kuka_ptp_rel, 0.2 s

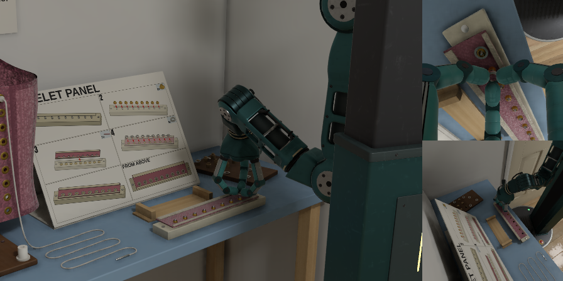R joints -34 -5 127 -38 -102 -126, 339 98 787, -1 0 -100, -83 56 0, 10, tips 0 -13 137, 12 7 137, -11 6 137. Torso joints 617. Base. Camera -1028 729 1391, 88 -36 -30, -37 -93 3

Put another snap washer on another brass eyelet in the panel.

PTP_REL {A1 -0.02, A2 -0.41, A3 -1.37, A4 0.21, A5 1.40, A6 1.12}
GRIP(0.0)
SET_index({index_x -0.5, index_y 0.0, index_z 0.4})
SET_middle({middle_x 0.0, middle_y 0.0, middle_z 0.5})
